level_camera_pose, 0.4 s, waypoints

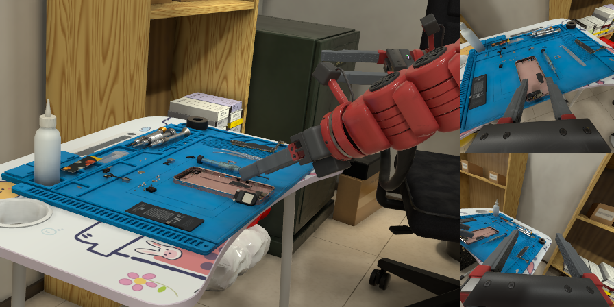R 188 179 1066, -100 7 3, 2 -21 98, 80. L 71 296 839, -62 57 54, 67 2 74, 39. Camera 337, 3 31 95, 100 -10 0
R547545517400507503502479598080 L518574460438557554567502574039

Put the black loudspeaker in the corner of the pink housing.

L516573454474560575595502532039
